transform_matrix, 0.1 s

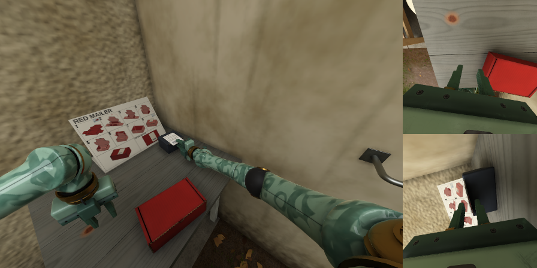R 779 -188 76, 94 32 -10, -10 -2 -99, 24. L 444 128 152, -1 0 -100, 23 -97 0, 34. Base. Head -26 34. Camera 162 -38 556, 75 -36 -56, -43 -90 0
right matrix: 0.320 -0.098 0.942 0.779 -0.947 -0.023 0.320 -0.188 -0.009 -0.995 -0.100 0.076; gripper: 0.024
left matrix: 0.974 0.226 -0.009 0.444 0.226 -0.974 0.001 0.128 -0.009 -0.003 -1.000 0.152; gripper: 0.034
base: 0.000 0.000 0.000
head: -0.448 0.588

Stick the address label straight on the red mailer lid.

right matrix: 0.320 -0.101 0.942 0.785 -0.947 -0.023 0.320 -0.187 -0.010 -0.995 -0.103 0.077
left matrix: 0.974 0.226 -0.009 0.444 0.226 -0.974 0.000 0.128 -0.009 -0.002 -1.000 0.152
